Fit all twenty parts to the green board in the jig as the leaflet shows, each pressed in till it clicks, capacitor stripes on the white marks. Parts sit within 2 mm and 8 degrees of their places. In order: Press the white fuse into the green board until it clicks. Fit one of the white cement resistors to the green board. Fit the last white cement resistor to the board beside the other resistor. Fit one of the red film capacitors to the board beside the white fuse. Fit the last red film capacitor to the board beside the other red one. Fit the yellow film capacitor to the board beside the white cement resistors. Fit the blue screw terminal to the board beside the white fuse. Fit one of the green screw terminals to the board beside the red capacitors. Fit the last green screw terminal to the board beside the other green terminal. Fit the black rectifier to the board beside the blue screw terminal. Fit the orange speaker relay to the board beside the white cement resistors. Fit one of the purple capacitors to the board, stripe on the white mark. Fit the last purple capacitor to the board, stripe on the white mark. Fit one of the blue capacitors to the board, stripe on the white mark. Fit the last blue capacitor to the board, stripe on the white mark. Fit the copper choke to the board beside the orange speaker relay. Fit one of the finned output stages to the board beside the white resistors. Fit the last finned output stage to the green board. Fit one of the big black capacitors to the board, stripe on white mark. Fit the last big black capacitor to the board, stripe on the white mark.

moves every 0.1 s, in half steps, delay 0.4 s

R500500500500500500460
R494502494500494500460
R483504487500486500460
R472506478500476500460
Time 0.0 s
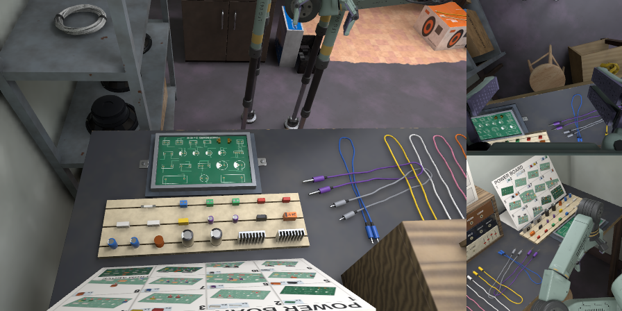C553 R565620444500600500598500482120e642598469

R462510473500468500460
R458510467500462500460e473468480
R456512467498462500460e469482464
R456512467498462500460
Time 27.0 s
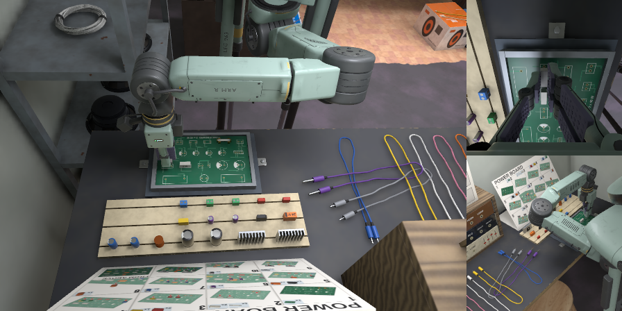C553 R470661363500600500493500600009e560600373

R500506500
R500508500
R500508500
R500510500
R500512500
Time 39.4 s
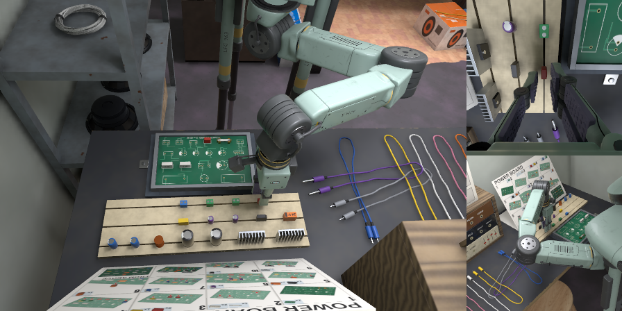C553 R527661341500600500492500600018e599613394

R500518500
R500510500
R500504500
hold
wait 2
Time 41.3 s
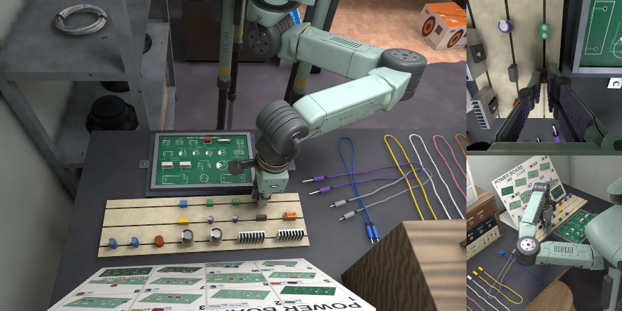C553 R527664341500600500492500600008e600615394

R459466541
R434476565
R423488576
R420498580
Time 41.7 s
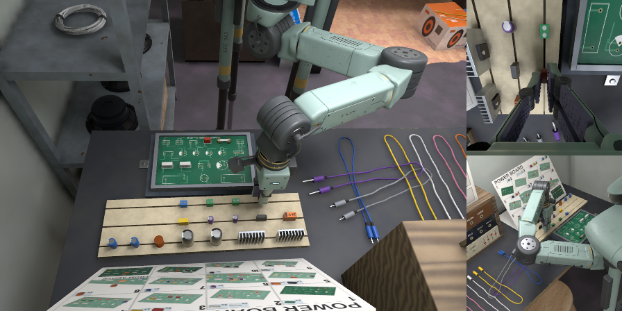C553 R526660342500600500492500600008e599613394

R420500580502502502500
R418500580
R419500578
R423500576
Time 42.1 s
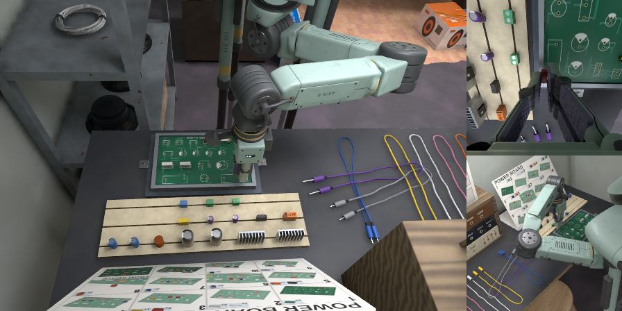C553 R512657357501600499493501600008e594608391

R427502571
R438506561
R455512543
R474516526
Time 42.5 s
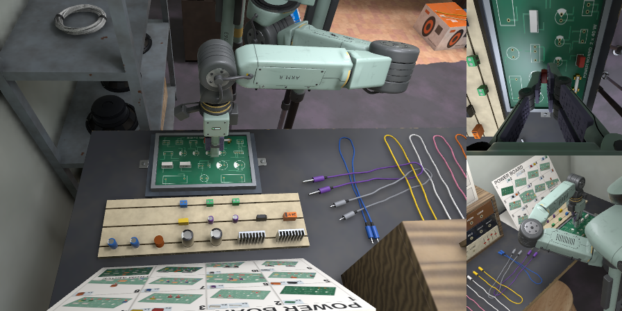C553 R495657373500600500493500600008e584603385

R489516511
R498510502
hold
hold
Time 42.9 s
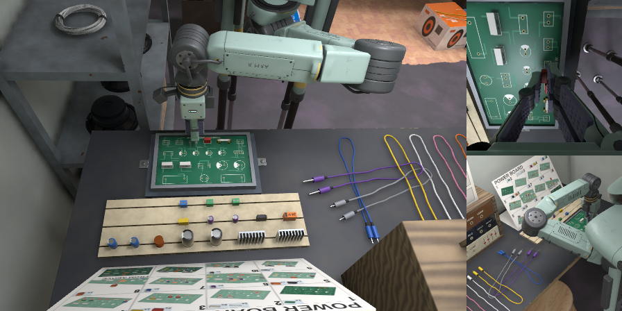C553 R485659383500600500493500600008e575600380

hold
R500502498
R500502498502500498500
R500504500
R500506500
R500508500
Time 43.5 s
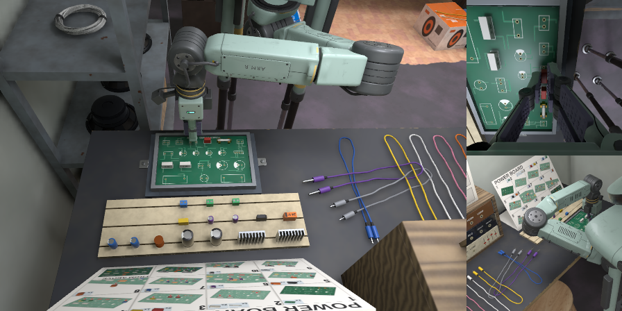C553 R485660383500600500493500600008e575600380

R500510500
R500512500
R500512500
R500512500
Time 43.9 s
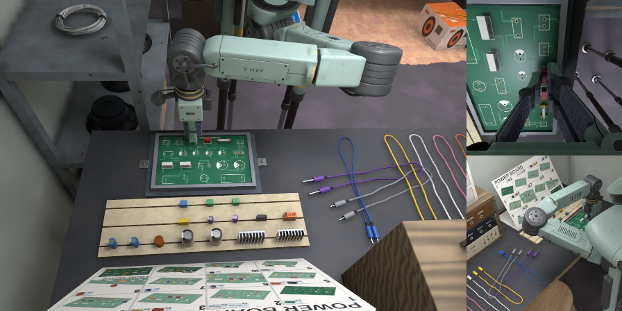C553 R485661383501600501493499600008e575601379

R500514500
R500516500
R500512500
R500506500
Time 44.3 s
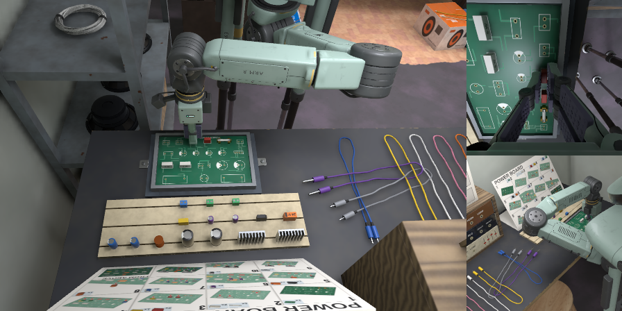C553 R485663383501600501493499600008e575601379

R500500500
hold
R500498500
hold
hold
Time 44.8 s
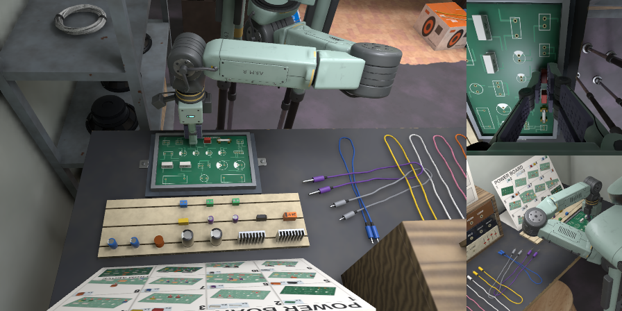C553 R485663383501600501493499600008e575601379

R500500500500500500511
hold
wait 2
R500498498
R500486494
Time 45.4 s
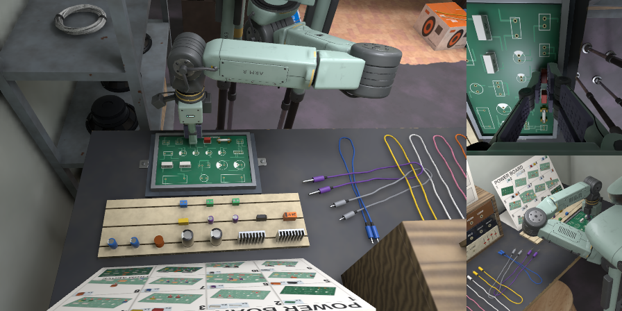C553 R485663383500600501493499600011e575601379

R499474486
R499474456
R499480424
R499492404
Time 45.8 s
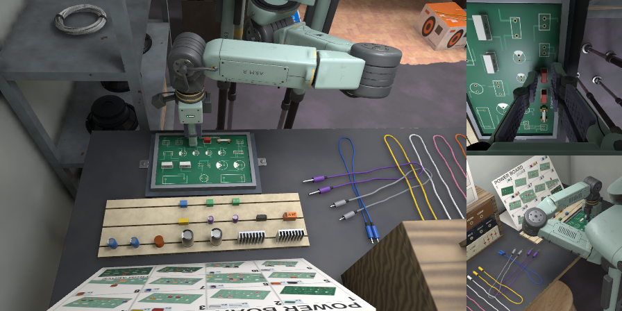C553 R485662383501600501493499600019e575601379

R497498398
R497500396498500500500
R497500396
R499500396
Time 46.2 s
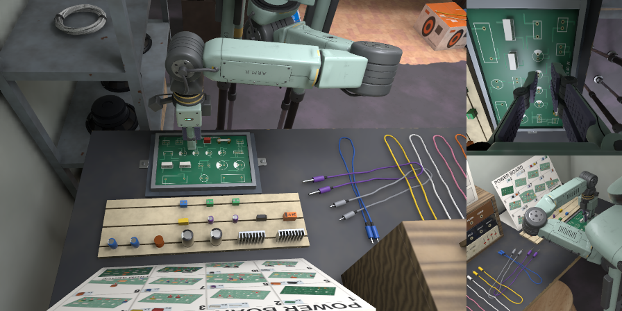C553 R484657372500600501493499600019e574602378

R497502398496498500500
R497502402
R498504414
R497510436
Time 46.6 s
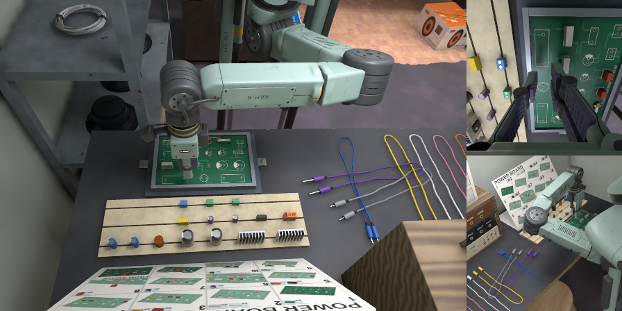C553 R484657350500600502493498600019e569604375

R497516454
R498516476
R499512492
R500506500
